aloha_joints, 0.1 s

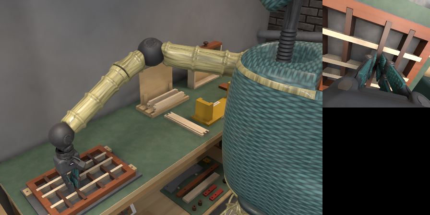R joints 97 -11 66 76 -76 -68 -83, 665 349 48, 1 0 -100, 25 97 0, 11. Torso joints 656. Base. Camera -86 878 876, 46 -73 -51, -85 -53 -2
[1.699, -0.189, 1.156, 1.331, -1.334, -1.180, -1.444, 0.10, 0.656, 0.000, 0.000, 0.000]

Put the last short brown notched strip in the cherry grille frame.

[1.694, -0.191, 1.151, 1.328, -1.336, -1.174, -1.445, 0.00, 0.656, 0.000, 0.000, 0.000]
